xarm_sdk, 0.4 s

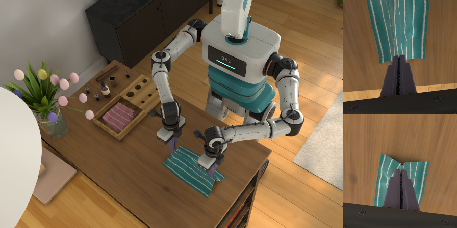R 572 15 1030, 7 0 -100, -100 0 -7, 2. L 573 220 1030, 7 0 -100, -100 0 -7, 2. Base. Camera 1119 609 2344, -42 -44 -80, -63 77 -9
right.set_servo_cartesian([572.4, 14.5, 1029.6, -176.2, -0.1, -89.8])
right.set_gripper_position(14)
left.set_servo_cartesian([572.9, 219.9, 1029.8, -176.2, -0.2, -90.2])
left.set_gripper_position(13)
base.move(0.0, 0.0, 0.0)

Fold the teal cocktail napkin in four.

right.set_servo_cartesian([565.3, -8.9, 1075.4, -165.2, -0.2, -89.8])
right.set_gripper_position(18)
left.set_servo_cartesian([565.8, 196.5, 1075.7, -165.8, 0.1, -90.2])
left.set_gripper_position(20)
